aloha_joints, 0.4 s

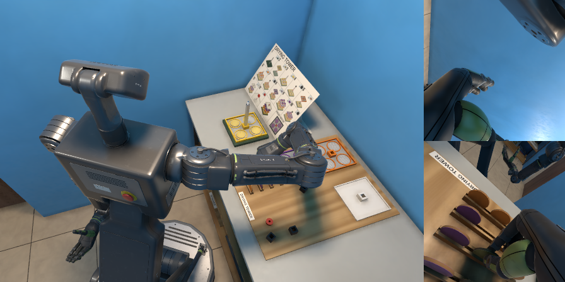R joints 71 72 -98 82 124 -79 -126, 353 -396 851, 7 5 -100, -56 83 1, 0, tips 15 37 125, 16 53 126, 7 44 74, -10 40 66, -21 39 59. L joints 8 17 -120 26 117 -99 -7, -144 284 701, -64 16 75, 77 15 62, 96, tips 15 12 123, 21 -106 124, 4 -106 125, -13 -107 122, -28 -104 102. Torso joints 458. Base. Camera -364 -386 1854, 61 19 -77, 29 -96 -1
[0.144, 0.302, -2.090, 0.462, 2.046, -1.719, -0.118, 1.00, 0.015, 0.012, 0.123, 0.021, -0.106, 0.124, 0.004, -0.106, 0.125, -0.013, -0.107, 0.122, -0.028, -0.104, 0.102, 1.243, 1.259, -1.705, 1.437, 2.166, -1.375, -2.207, 0.00, 0.015, 0.037, 0.125, 0.016, 0.053, 0.126, 0.007, 0.044, 0.074, -0.010, 0.040, 0.066, -0.021, 0.039, 0.059, 0.458, 0.000, 0.000, 0.000]

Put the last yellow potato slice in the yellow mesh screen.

[0.143, 0.301, -2.090, 0.461, 2.046, -1.720, -0.119, 1.00, 0.015, 0.012, 0.123, 0.021, -0.106, 0.124, 0.004, -0.106, 0.125, -0.013, -0.107, 0.122, -0.028, -0.104, 0.102, 1.274, 1.283, -1.684, 1.471, 2.159, -1.412, -2.171, 0.00, 0.016, 0.050, 0.120, 0.018, 0.039, 0.121, 0.007, 0.044, 0.070, -0.010, 0.040, 0.062, -0.020, 0.040, 0.055, 0.458, 0.000, 0.000, 0.000]
